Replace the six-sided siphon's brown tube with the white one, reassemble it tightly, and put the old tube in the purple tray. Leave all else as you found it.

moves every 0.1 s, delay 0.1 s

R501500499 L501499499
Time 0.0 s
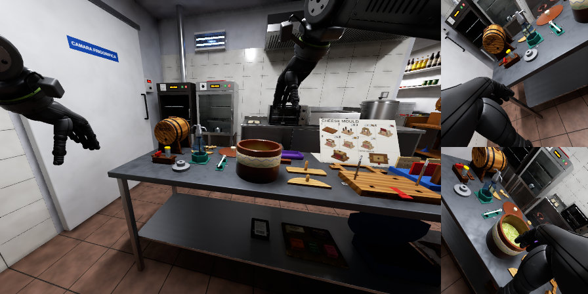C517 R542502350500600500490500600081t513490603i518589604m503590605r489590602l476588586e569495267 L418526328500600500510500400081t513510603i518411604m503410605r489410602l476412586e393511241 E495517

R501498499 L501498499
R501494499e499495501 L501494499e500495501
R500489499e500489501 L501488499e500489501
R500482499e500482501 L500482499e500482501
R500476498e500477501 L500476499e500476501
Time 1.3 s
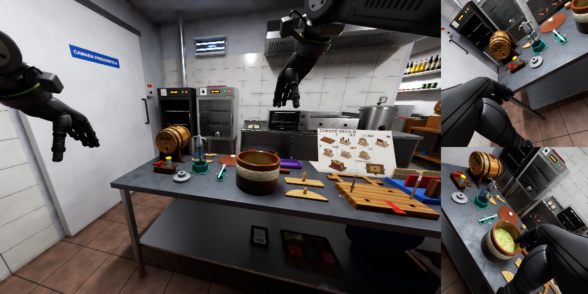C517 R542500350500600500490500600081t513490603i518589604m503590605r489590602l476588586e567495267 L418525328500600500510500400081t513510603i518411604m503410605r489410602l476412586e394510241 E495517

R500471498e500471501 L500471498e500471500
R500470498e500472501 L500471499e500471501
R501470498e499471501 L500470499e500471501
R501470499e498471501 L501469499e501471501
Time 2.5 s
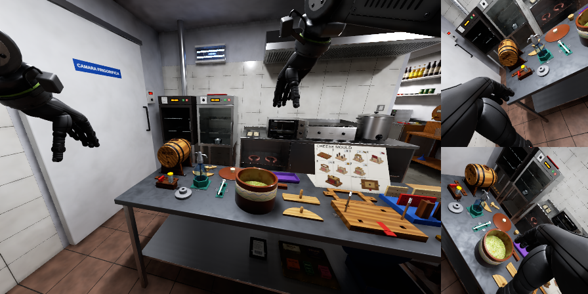C517 R541500350500600500490500600081t513490603i518589604m503590605r489590602l476588586e567495267 L418525328500600500510500400081t513510603i518411604m503410605r489410602l476412586e394510241 E495517

R501477499e505472500 L501476498e498473500
R501482499e504477500 L501482499e498478500
L501488499
L501494499
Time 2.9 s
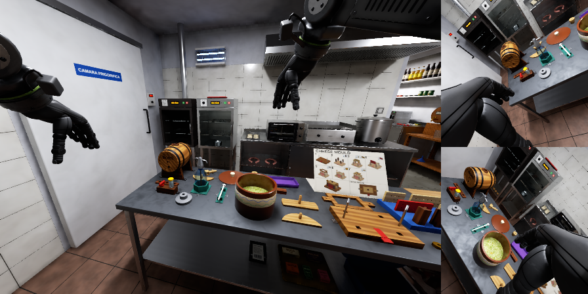C517 R542501350500600500490500600081t513490603i518589604m503590605r489590602l476588586e569495267 L418526328500600500510500400081t513510603i518411604m503410605r489410602l476412586e393511241 E495517

R501497498
hold
hold
hold
hold
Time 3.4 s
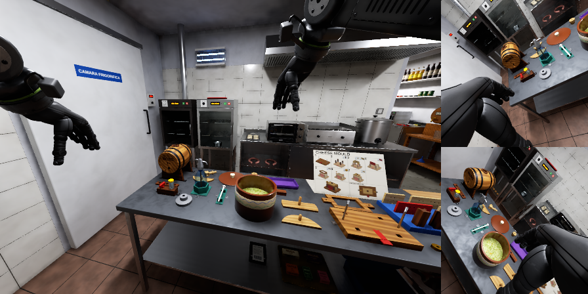C517 R542502350500600500490500600081t513490603i518589604m503590605r489590602l476588586e569495267 L418526328500600500510500400081t513510603i518411604m503410605r489410602l476412586e393511240 E495517

B504500500
B511499499
B518499498
B524498498
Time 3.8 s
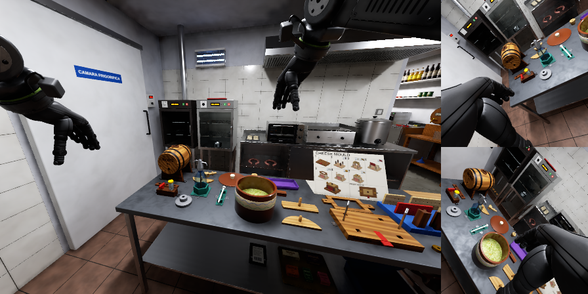C516 R542501350500600500490500600081t513490603i518589604m503590605r489590602l476588586e569496267 L418526328500600500510500400081t513510603i518411604m503410605r489410602l476412586e393511241 E495517

B530498497
B536497497
B541497496
B545496496
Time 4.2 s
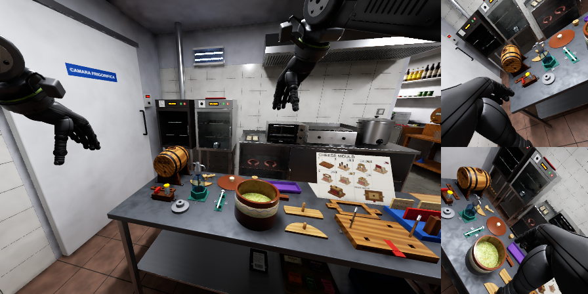C517 R542502350500600500490500600081t513490603i518589604m503590605r489590602l476588586e569496265 L418526328500600500510500400081t513510603i518411604m503410605r489410602l476412586e393511239 E495517

B549496496
B553496495
B557496495
B559496495
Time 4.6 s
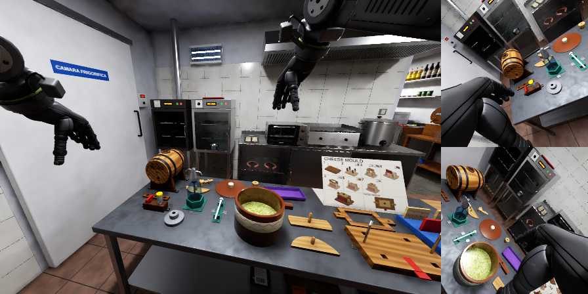C517 R542502350500600500490500600081t513490603i518589604m503590605r489590602l476588586e569496265 L418526328500600500510500400081t513510603i518411604m503410605r489410602l476412586e393511238 E495517

B560496495
B560495494
B560495494
B559495495
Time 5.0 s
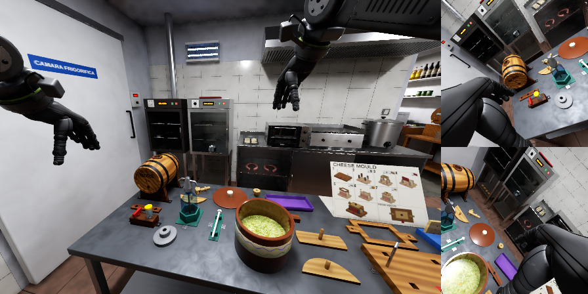C517 R542502350500600500490500600081t513490603i518589604m503590605r489590602l476588586e569495263 L418526328500600500510500400081t513510603i518411604m503410605r489410602l476412586e393511237 E495517

B558496495
B556496495
B553496495
B549496496
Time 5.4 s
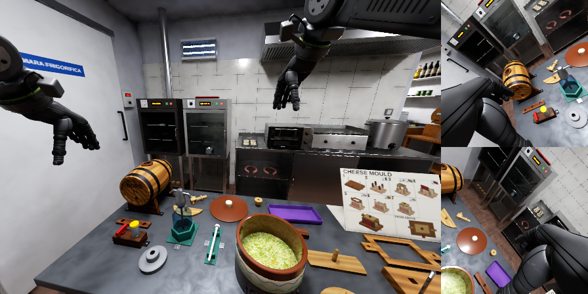C517 R542502350500600500490500600081t513490603i518589604m503590605r489590602l476588586e569495263 L418526328500600500510500400081t513510603i518411604m503410605r489410602l476412586e393511237 E495517

B544497496
B540497496
B535497497
B529498498
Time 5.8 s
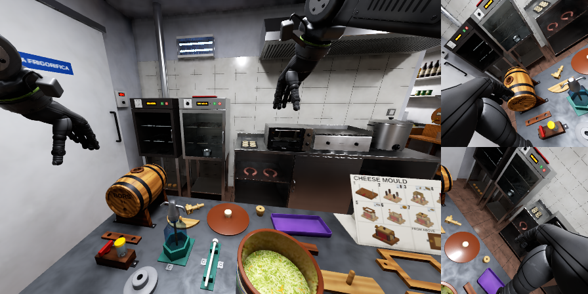C517 R542501349500600500490500600081t513490603i518589604m503590605r489590602l476588586e569495264 L418526328500600500510500400081t513510603i518411604m503410605r489410602l476412586e393511238 E495517

B522498498
B516499498
B509499499
hold
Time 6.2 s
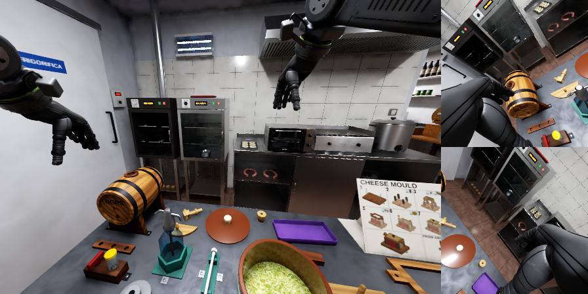C517 R542502349500600500490500600081t513490603i518589604m503590605r489590602l476588586e569495265 L418526327500600500510500400081t513510603i518411604m503410605r489410602l476412586e393511239 E495517

hold
hold
hold
hold
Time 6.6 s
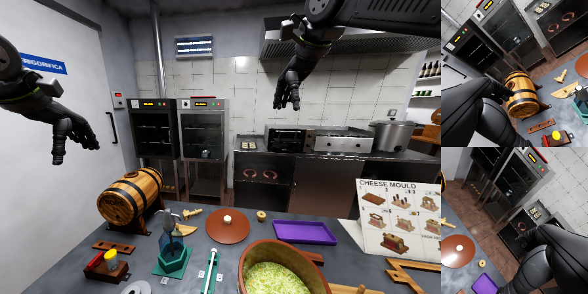C517 R542501350500600500490500600081t513490603i518589604m503590605r489590602l476588586e569495267 L418526328500600500510500400081t513510603i518411604m503410605r489410602l476412586e393511241 E495517

hold
hold
hold
hold
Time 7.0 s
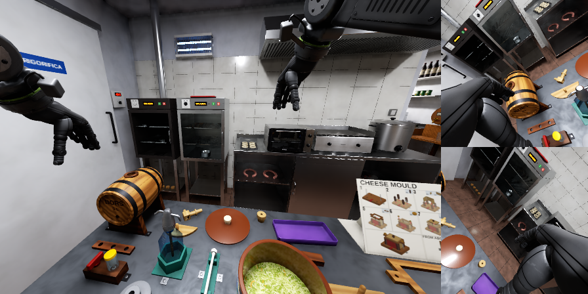C517 R542502350500600500490500600081t513490603i518589604m503590605r489590602l476588586e569495266 L418526328500600500510500400081t513510603i518411604m503410605r489410602l476412586e393511240 E495517

E503512
E510539
E519572
E526597
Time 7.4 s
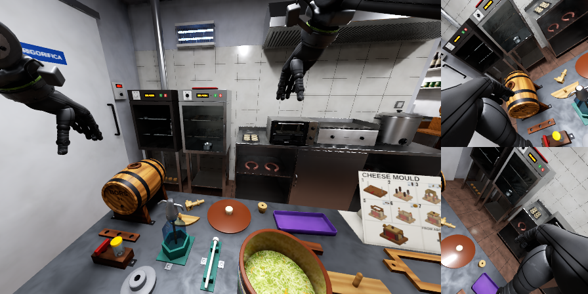C522 R544499349500600500492500600081t513490603i518589604m503590605r489590602l476588586e570493265 L421524330500600500508500400081t513510603i518411604m503410605r489410602l476412586e393509243 E496522

E528603
E524589
E516557
hold
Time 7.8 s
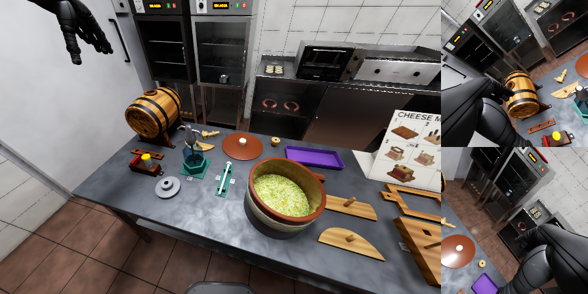C545 R557490347500600500503500600081t513490603i518589604m503590605r489590602l476588586e574484261 L432515341500600500497500400081t513510603i518411604m503410605r489410602l476412586e396499258 E502545

hold
hold
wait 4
Lr500501500
Li501500500m501500500r500517501l501507503
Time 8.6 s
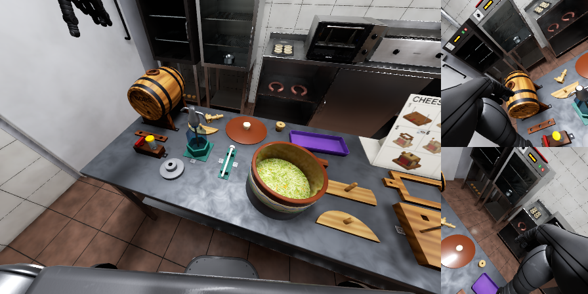C548 R560489347500600500505500600081t513490603i518589604m503590605r489590602l476588586e574483260 L435514343500600500495500400081t513510603i518411604m503410605r489410602l476412586e396498261 E503549

Li502500500r501544490l503531505
Lm502500500r502553464l506551488
Lr502536457l505545464
Ll505521461
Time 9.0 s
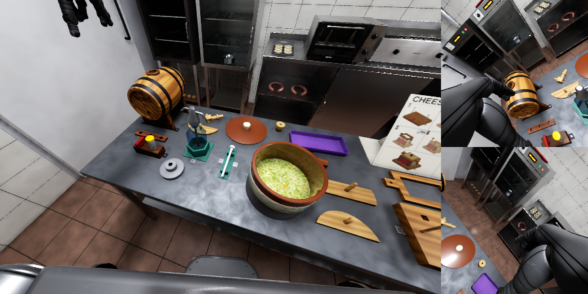C548 R560489347500600500505500600081t513490603i518589604m503590605r489590602l476588586e574483260 L435514343500600500495500400081t513510603i520411604m505410605r491463580l479457584e396498261 E503549

Ll501503477
Lr500500497l500499493
Lr500499496l500500498
Ri499500500m500494500r500499500
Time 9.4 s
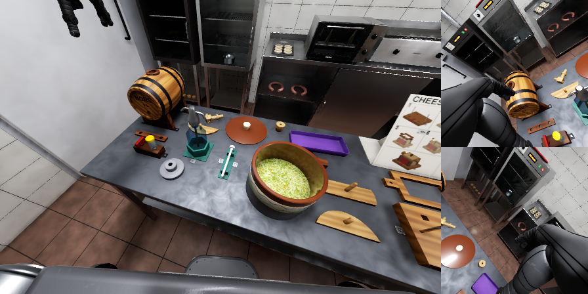C548 R560489347500600500505500600081t513490603i518589604m503590605r489590602l476588586e574483260 L435514343500600500495500400081t513511603i520411604m505410605r492467559l483467551e396498261 E503549

Ri497500500m500472495r500483501l501493503 Ll500500499
Ri496500500m501453477r501456489l503469505
Ri496500500m502457464r502448464l506449488
Rm502477467r502465456l505455464
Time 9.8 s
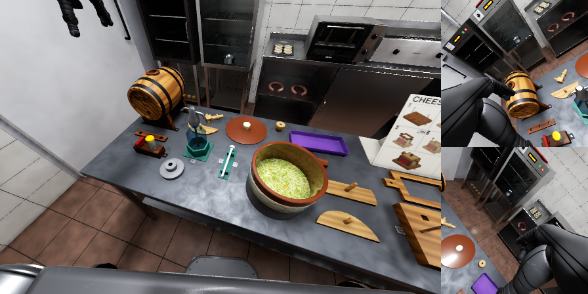C548 R560489347500600500505500600067t513490603i514589604m503550592r490556598l478567591e574483260 L435514343500600500495500400081t513511603i520411604m505410605r492466556l482467550e396498261 E503549

Rl505479461
Rm500498493
Rm500500495r500500498l499501493
R500501499500499500500t500502501i500493502r500500497l500500498 L502500499
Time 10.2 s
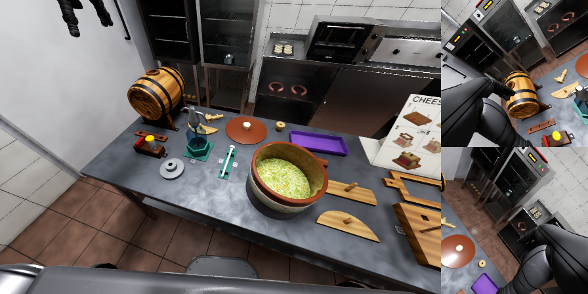C548 R560489347500600500505500600061t513489603i513589604m505536565r492534558l482533552e574483260 L435514343500600500495500400081t513511603i520411604m505410605r492466556l482467550e396498261 E503549

R495506497502496498500t500508501i500487501 L507505501501501500500e498504506
R489514496505490496500t500512501i500485501e518503491 L514512505502503500500e497509511
R480526493509482493500t500512501i500495500e534508486 L526524510504506499500e495515518
R471537491513474490500i500497500e546516488 L538535515506509498500e496517522
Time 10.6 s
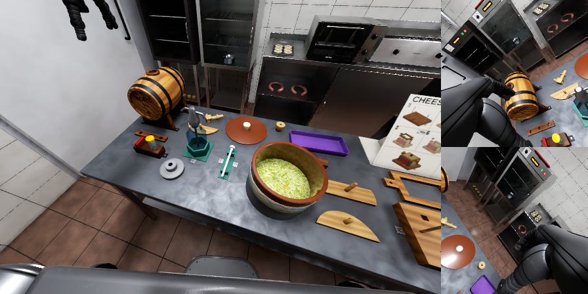C548 R558492346503600503499497600046t513498604i513575605m505537562r492534556l482533550e576483259 L437516345500600501493501400081t513511603i520411604m505410605r492466556l482467550e396499262 E503549

R464544489516468488500t500504499i500498500e552524493 L547543519507511498500e498519527
R460548487518465487500i500501500e552531501 L552547520508512497500e501519530
R458549485518464486500t500502500i500491500r500500499l500500499e548537510 L553549521509513497500
R458549485518463486500t500499500i500499500e542539516 L554549521509513497500
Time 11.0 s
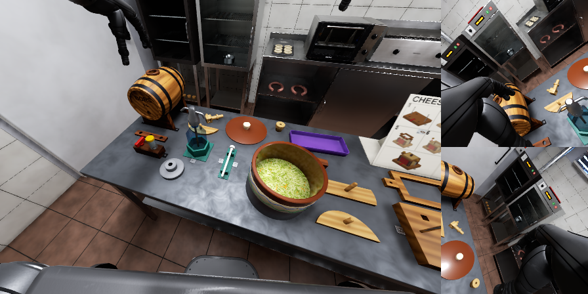C548 R547505344512597521466484593039t513504605i513574606m505537562r492534556l482533550e591489256 L451529351502600508482508402081t513511603i520411604m505410605r492466556l482467550e395504270 E503549

R458549485518463486500t500503500i500498500e534536516 L554550521509513497500
R459550486518463487500t500501500i500503500e525530514 L554550520509513497500
R460551486518463487500i500502500l500500501 L553550520508513497500
R460552486518463486500 L550549519508513497500
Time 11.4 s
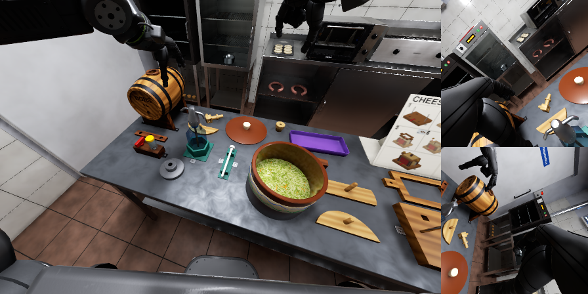C549 R534521341514588545430476568036t513506605i513571606m505537562r492533555l482533549e602499260 L468544359506598517469518407081t513511603i520411604m505410605r492466556l482467550e399508279 E503549

R460553487518464486500 L542547516507511498500
R460553487517464486500 L532543512505508498500
R460553487517463486500e500517522 L519534507
R460553487517463486500e496516525 L510523502502503499500
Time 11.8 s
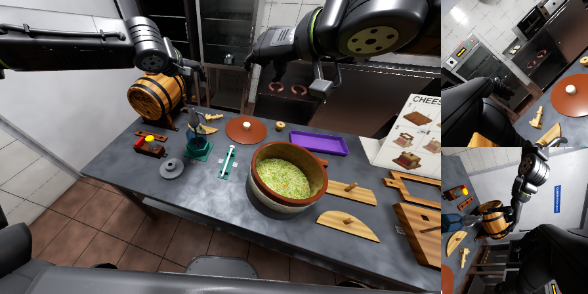C549 R521537338505576565407479531036t513506605i513573606m505537562r492533555l482533550e605506265 L480559364510597522460525412081t513511603i520411604m505410605r492466556l482467550e406511288 E503549

R461553488517463486500e492516528 L503513500
R463551489517465486500e489515530
R469544491514471488500e488512527
R476534493511477491500 L500500499
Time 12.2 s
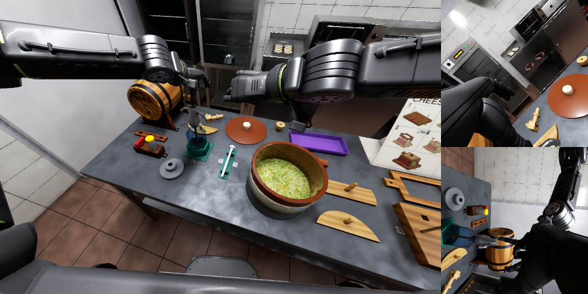C549 R509552335488562577401493490036t513506605i513573606m505537562r492533555l482533550e604511272 L482564365511597523458526413081t513511603i520411604m505410605r492466556l482467550e407514291 E503549

R486521495
R493510496
R497504497501497499500
R499501498
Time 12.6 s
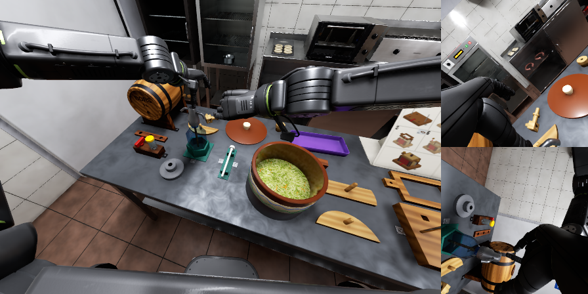C549 R504559334479558579403500475036t513506605i513573606m505537562r492533555l482533550e601513277 L482564365511597523458526413081t513511603i520411604m505410605r492466556l482467550e407514291 E503549

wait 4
L500499498
R500499498
hold
L500499498
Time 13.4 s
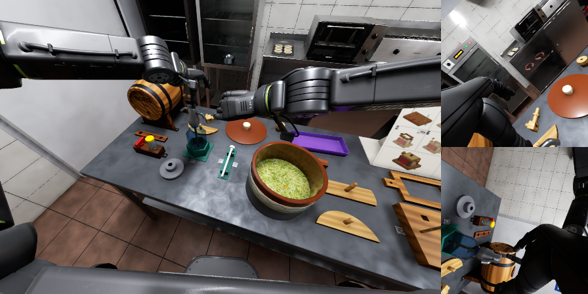C549 R504559334479558579403500474036t513506605i513573606m505537562r492533555l482533550e601513278 L482564365511597523458526413081t513511603i520411604m505410605r492466556l482467550e407514291 E503549

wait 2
L499508500
L498516502
L497525504500499500500e501510507
L498529504e502512509
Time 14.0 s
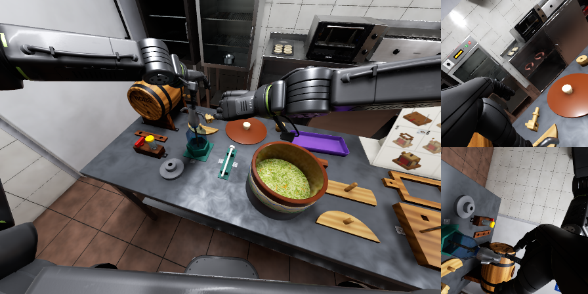C549 R504559334479558579403500474036t513506605i513573606m505537562r492533555l482533550e601513278 L482565365511597524458526413081t513511603i520411604m505410605r492466556l482467550e406515291 E503549

L499529502e503512509
L501526501
L503518502
L506512504
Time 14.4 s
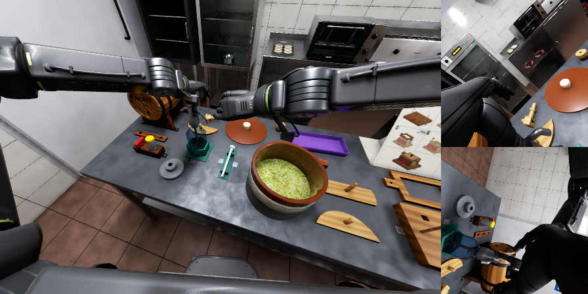C549 R504559334479558579403500474036t513506605i513573606m505537562r492533555l482533550e601513277 L481574366511597523459526413081t513511603i520411604m505410605r492466556l482467550e407518294 E503549

L508505507
L510502508
L509500510
L508500510
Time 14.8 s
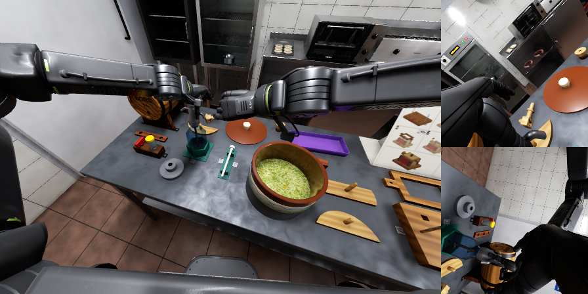C549 R504559334479558579403500474036t513506605i513573606m505537562r492533555l482533550e601513277 L483577369511597523459526413081t513511603i520411604m505410605r492466556l482467550e409520296 E503549

L506500510
L505499510
L503499511
L502499512t500497501
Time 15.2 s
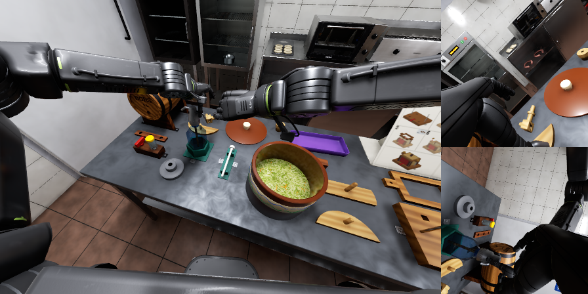C548 R504559334479558579403500474036t513506605i513573606m505537562r492533555l482533550e601513278 L486577372511597523459526413081t513513602i520411604m505410605r492466556l482467550e412520298 E503549

L500500512t499494502
L499500513t498491503
L498500513t497486505
L497500514t496484505e506501503
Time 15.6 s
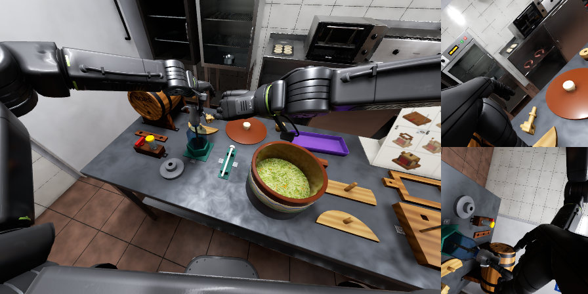C548 R504559334479558579403500474036t513506605i513573606m505537562r492533555l482533550e601513278 L486577376511597523459525412081t516520600i520411604m505410605r492466556l482467550e414521300 E503549

L497501511t494483506e504500502
Lt493482505
Lt495489503
Lt497495501
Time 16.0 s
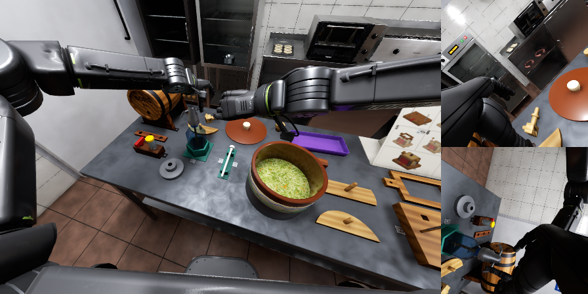C549 R504559334479558579403500474036t513506605i513573606m505537562r492533555l482533550e600512277 L485578379511597523459525412081t512506605i520411604m505410605r492466556l482467550e416521300 E503549

Lt498499500
Lt499501500
Lt499504499
Lt500505499
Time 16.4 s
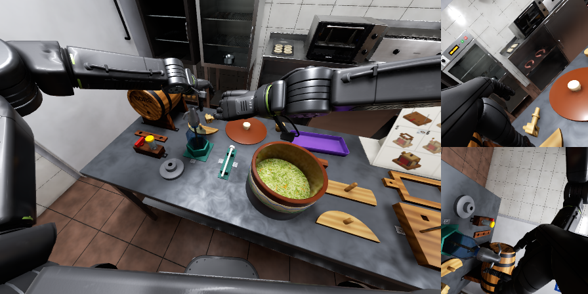C548 R504559334479558579403500474036t513506605i513573606m505537562r492533555l482533550e601513278 L485578379511597524459526413079t511502605i520411604m505410605r492466556l482467550e416521300 E503549

L498499500t500505498
L492498506500499500500t501505498e497508502
L484498512500497500500t501504499e494512502
L473499512500496500500t501503500
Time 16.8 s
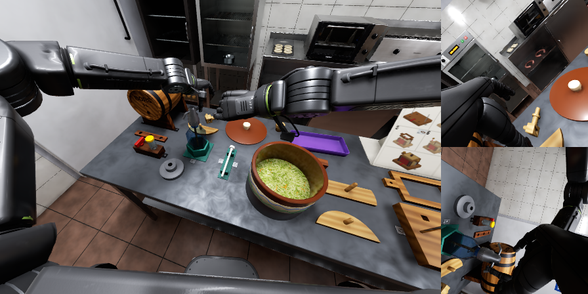C549 R504559334479558579403500474036t513506605i513573606m505537562r492533555l482533550e601513277 L484577379511597523459526413081t512508604i520411604m505410605r492466556l482467550e415521300 E503549

L465499507500495500500
L462499496500494500500t498502499
L464499484500494500500
L473498473501494500500t497502499
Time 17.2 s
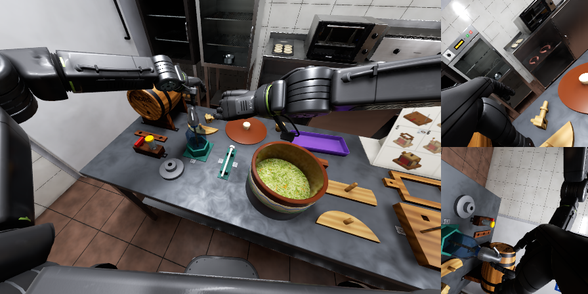C549 R504559334479558579403500474036t513506605i513573606m505537562r492533555l482533550e601512277 L475577382510597524464526410081t515509604i520411604m505410605r492466556l482467550e410524298 E503549

L484498465500494500500t496502499
L499498463500494500500t497503499e485496487
L512499466500495500500e497494495
L525499475500495500500
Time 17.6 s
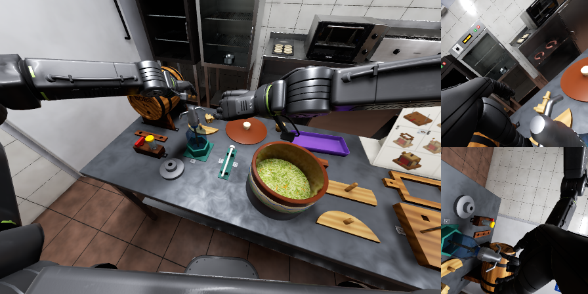C549 R504559334479558579403500474036t513506605i513573606m505537562r492533555l482533550e601512277 L469577373509596525470526408081t511509604i520411604m505410605r492466556l482467550e402524293 E503549

L533499485500494500500t501503499
L535499499499494500500t502503499
L533499512499494500500t503502499
L524498524500494500500t504500500
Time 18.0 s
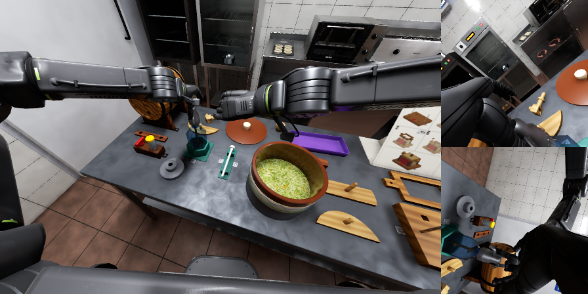C549 R504559334479558579403500474036t513506605i513573606m505537562r492533555l482533550e601513278 L477577368507596525476526407081t509513602i520411604m505410605r492466556l482467550e406522295 E503549

L514499532500494500500t505498501e531501517
L499498535501494500500t505496502
L485499533501494500500t504495502
L473498525501494500500t502495501
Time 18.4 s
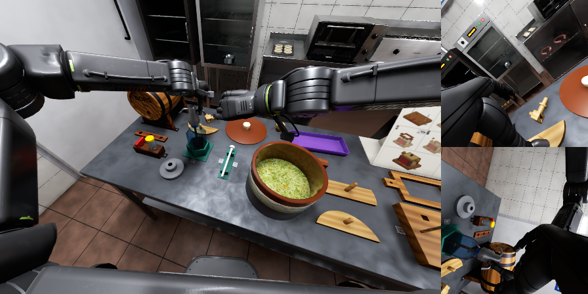C549 R504559334479558579403500474036t513506605i513573606m505537562r492533555l482533550e601512277 L482577377505597525482525405081t513515601i520411604m505410605r492466556l482467550e415522301 E503549

L464499515501494500500t500496501
L461499501501494500500t498498500e480501490
L462499488500494500500t496500499
L470498475500494500500t495503498
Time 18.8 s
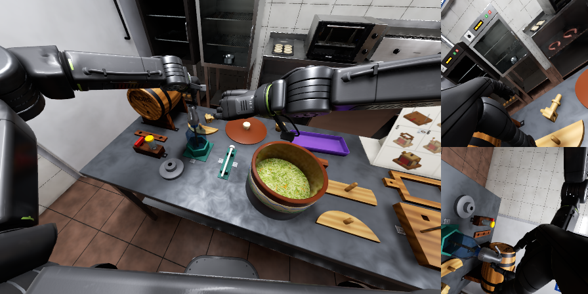C549 R504559334479558579403500474036t513506605i513573606m505537562r492533555l482533550e601512277 L473576383504597526488526404081t517511602i520411604m505410605r492466556l482467550e413524300 E503549

L480498467500494500500t494504498
L495498463500494500500t495504499
L508499464500494500500t495504498
L522498471500494500500e511491503
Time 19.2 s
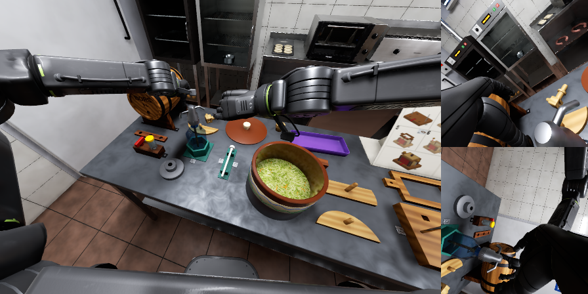C549 R504559334479558579403500474036t513506605i513573606m505537562r492533555l482533550e601512277 L466576375502596526495527404081t512511602i520411604m505410605r492466556l482467550e405523295 E503549

L530498481499494501500e523490511
L534499496499495501500t502502500e533492517
L534499509499494500500e537495519
L527499521500494500500t504501500
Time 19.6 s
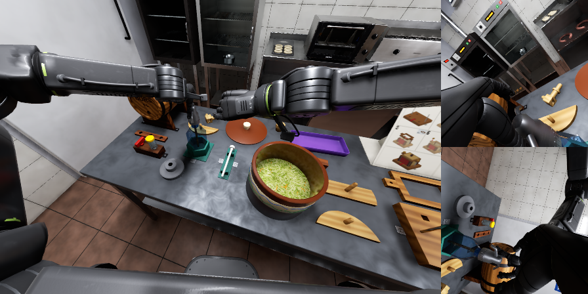C549 R504559334479558579403500474036t513506605i513573606m505537562r492533555l482533550e601513278 L473576368500596526501526404081t508514600i520411604m505410605r492466556l482467550e410520297 E503549

L517499530500494500500t505500500
L502499534501494500500
L489499534501494500500t504499501
L475499527501494500500t503498501
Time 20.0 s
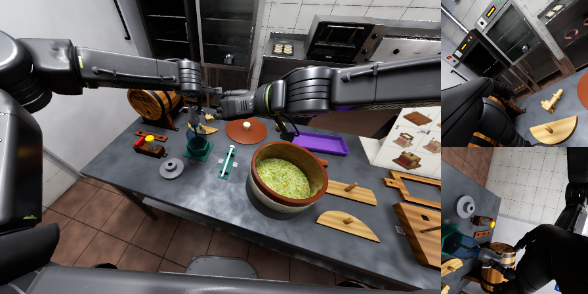C549 R504559334479558579403500474036t513506605i513573606m505537562r492533555l482533550e601512278 L479576376498597525507525404081t511517599i520411604m505410605r492466556l482467550e419521302 E503549

L466499518501494500500e490504498
L461499504e479501491
L462498491t498498501e473498486
L469499477500499500500t496498501
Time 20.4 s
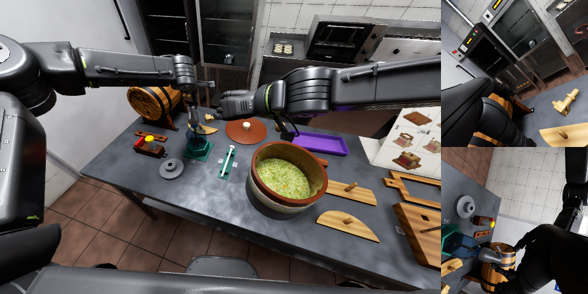C549 R504559334479558579403500474036t513506605i513573606m505537562r492533555l482533550e601513277 L471576383497597526513526404081t516517599i520411604m505410605r492466556l482467550e417522302 E503549

L479499468t494499500
L494498463t494500500
L507498463
L521498469500500500500t497502499
